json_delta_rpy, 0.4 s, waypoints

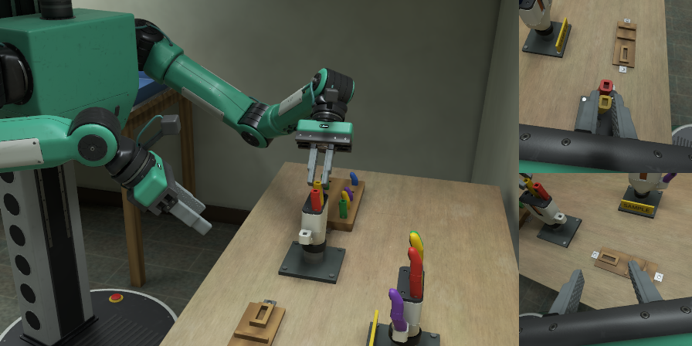R 661 -281 1008, 50 49 -71, 70 -71 0, 58. L 734 13 979, 19 -67 -71, -97 -25 -3, 17. Base. Camera 1161 -931 1431, -47 79 -39, 86 51 1

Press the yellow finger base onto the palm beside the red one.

{"right": {"position": {"x": 1.1, "y": 0.0, "z": -1.0}, "rotation": {"roll": 0.0, "pitch": 0.1, "yaw": 0.0}}, "left": {"position": {"x": 0.1, "y": 0.2, "z": -15.7}, "rotation": {"roll": 0.5, "pitch": 0.5, "yaw": 0.1}, "grip": 0.00}, "base": {"forward": 0.0, "left": -0.1, "turn_left": 0.0}}
